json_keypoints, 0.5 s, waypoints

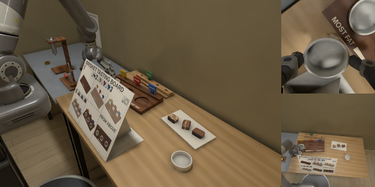R 487 171 123, 3 -2 -100, 79 -62 3, 74, tips 0 -53 176, 30 96 175, 0 45 178, -30 100 174. Base. Camera 34 -770 651, 54 65 -54, 76 -65 -1
{"arm": {"points": [484.1, 174.1, 242.6, 450.3, 200.5, 121.1, 524.3, 142.4, 124.3], "thumb": [0.0, -52.5, 175.7], "index": [30.3, 96.5, 175.3], "middle": [0.0, 44.9, 177.9], "ring": [-30.3, 99.8, 174.1]}, "base": [0.0, 0.0, 0.000]}

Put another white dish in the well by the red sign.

{"arm": {"points": [574.6, 78.0, 218.5, 561.0, 110.4, 97.1, 592.0, 37.7, 100.0], "thumb": [0.0, -44.0, 174.9], "index": [30.3, 95.7, 175.7], "middle": [0.0, 32.7, 176.0], "ring": [-30.3, 96.2, 176.0]}}
